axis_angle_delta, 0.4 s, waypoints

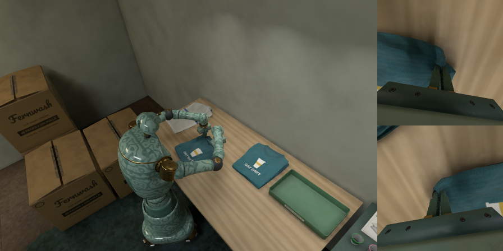R 565 -102 45, -1 0 -100, -99 11 1, 5. L 573 91 46, -1 1 -100, 99 -13 -1, 5. Base. Camera -138 -1075 1428, 33 67 -67, 82 -55 -14

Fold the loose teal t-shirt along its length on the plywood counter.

right position: 0.1 0.0 0.5; rotation: -0.52 0.68 -0.52 0.1; gripper: 0.5
left position: 0.1 0.0 0.5; rotation: 0.53 0.79 0.30 0.1; gripper: 0.5
base: 0.0 0.0 0.0
